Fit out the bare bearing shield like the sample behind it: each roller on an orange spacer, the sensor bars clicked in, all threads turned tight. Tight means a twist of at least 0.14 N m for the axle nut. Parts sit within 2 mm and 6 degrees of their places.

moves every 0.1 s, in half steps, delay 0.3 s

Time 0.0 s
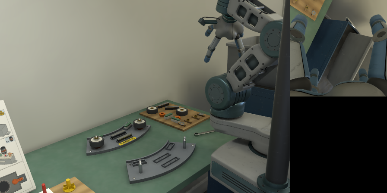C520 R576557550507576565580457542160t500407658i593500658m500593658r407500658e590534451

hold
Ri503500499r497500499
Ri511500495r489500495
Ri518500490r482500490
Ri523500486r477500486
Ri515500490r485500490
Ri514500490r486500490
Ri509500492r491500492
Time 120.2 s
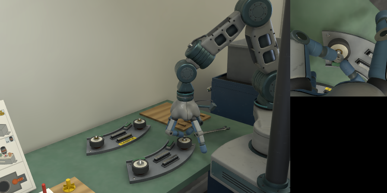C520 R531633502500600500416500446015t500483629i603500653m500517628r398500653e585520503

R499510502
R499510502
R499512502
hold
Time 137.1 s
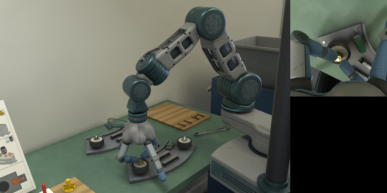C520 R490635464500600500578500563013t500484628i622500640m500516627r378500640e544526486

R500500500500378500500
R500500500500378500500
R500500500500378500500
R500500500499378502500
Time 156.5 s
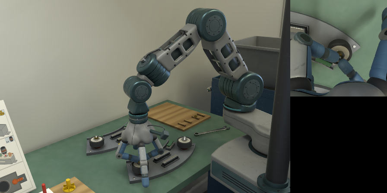C520 R490636464500600500400500507005t500488628i612500648m500512627r388500648e544527486

R497500501498624499500m500499500
R497502501498624499500
R497502501500622500500
R499500502500622500500
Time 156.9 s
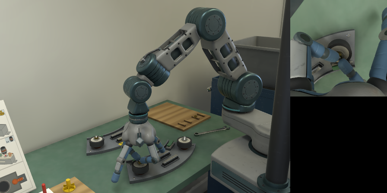C520 R491636464500600500443500582005t500488628i612500648m500512627r388500648e544527486

R499500502500622500500e502502501
R499500502498622499500
R499500502498614499500
R499500502501574498500
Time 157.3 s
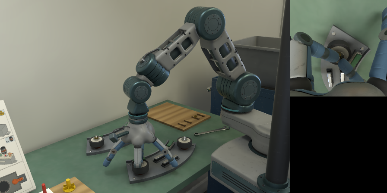C520 R490636464500600500529500596005t500488628i612500648m500512628r388500648e544526485

R500500500500528500500
R500502500500504500500
hold
hold
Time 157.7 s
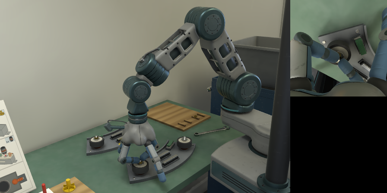C520 R490636464500600500582500558005t500489628i612500648m500512628r388500647e543526485

Rt500501499m500499499
Rt500500501m500499500
Rt500498500m500502500
R500500500t500496500m500504500
hold
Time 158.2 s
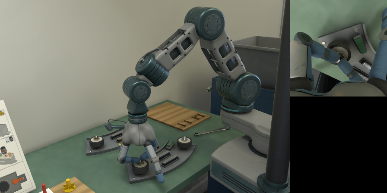C520 R490636464500600500582500558005t500488628i612500648m500512628r388500648e543526485

Rt500497500i503500498r497500498
Ri508500495r492500495
Ri509500494r491500494
R500500500500474500500i508500493r492500493
R500500500500428500500i505500495r495500495
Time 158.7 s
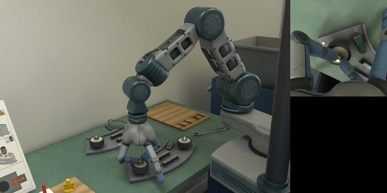C520 R490636464500600500582500558013t500484628i615500646m500516628r385500646e543526485

R500500500500394500500
R500500500500384500500i502500498r498500498
R500500500500382500500
R500500500500382500500
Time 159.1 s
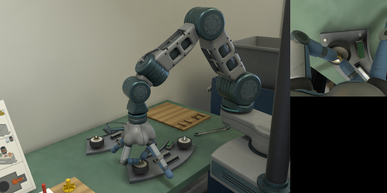C520 R490636464500600500549500587013t500484628i623500639m500516628r377500639e543526485

R500500500499382502500m500500499
R500500500499382502500e506508506
R502500501500380500500
R502500501500382500500
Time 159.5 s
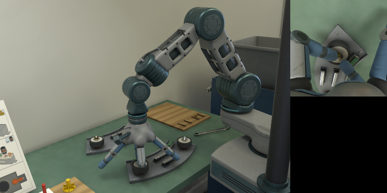C520 R490636464500600499465500594013t500484628i624500639m500516628r376500639e543526485

R500500500500382500500
R500500500502382501500
R502500501502382501500
R500500500500382500500
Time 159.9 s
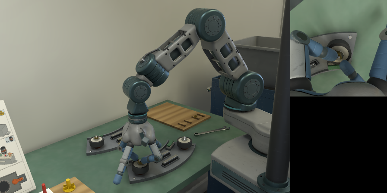C520 R490636464500600499406500533013t500484628i624500639m500516627r376500639e544527486

R498500499500382500500
R500500500500382500500
R500500500502382501500
R500500500500382500500
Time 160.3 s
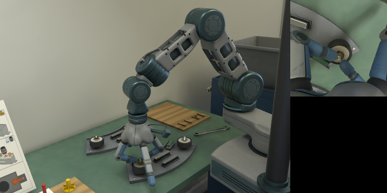C520 R490636464500600499414500449013t500484628i624500639m500516627r376500639e544527486

R500500500500382500500
R500500500499382502500e507504504
R500498500501408503500
R502498501502454501500
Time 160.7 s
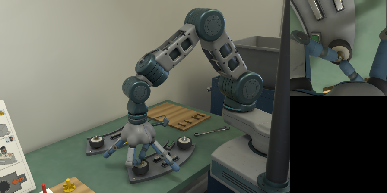C520 R490636464500600499483499401013t500484628i624500639m500516627r376500639e543527486

hold
hold
R500500500
R500500500500500500500t500505500m500495500
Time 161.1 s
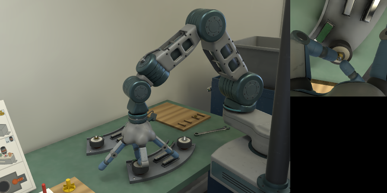C520 R490636464500600500525500403013t500484628i624500639m500516627r376500639e544528486

hold
Rt500505500
Rt500505500m500501500
Rt500500499m500499499
Rt500501498i499500501m500497497r501500501
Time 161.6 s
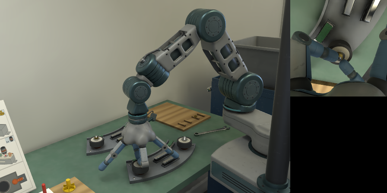C520 R490636464500600500525500403006t500488628i624500639m500513628r376500639e544528486

R501500498500508500500i497500503r503500503
R500500500500548500500i495500504r505500504
R500500500500592500500i495500504m500497498r505500504
R500500500500614500500i496500503r504500503
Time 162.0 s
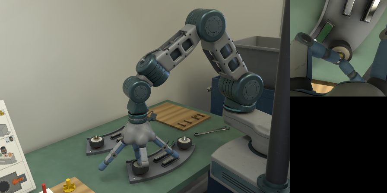C520 R490636464500600500524500403006t500489627i623500639m500514628r377500639e544528486

R500500500498618499500i494500504r506500504
R498500499498618499500i494500505r506500505
R498500499500618500500
R498500499500618500500
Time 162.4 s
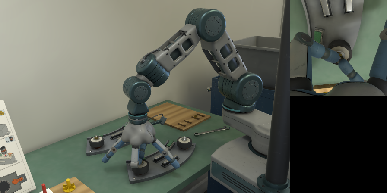C520 R490636464500600500460500408005t500489627i618500644m500513627r382500643e544527486

R498500499500618500500i501500499r499500499e502502501
R497500501498618499500i504500497r496500497
R497500501500620500500m500499499
R497502501500620500500i501500499r499500499
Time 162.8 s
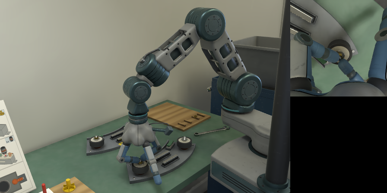C520 R490636464500600500404500471005t500488627i613500648m500512627r387500648e544527486

R496502500500618500500i501500499r499500499
R496500500500618500500m500499500
R496500500500618500500i498500501r502500501
R496500503499618502500i497500502r503500502e503504504
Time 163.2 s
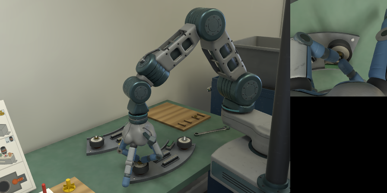C520 R491636464500600500416500555005t500488628i616500645m500512627r384500645e544527485

R498500504500620500500i496500503r504500503
R501500503498620499500i497500502r503500502
R499502502498618499500
R499502502500618500500
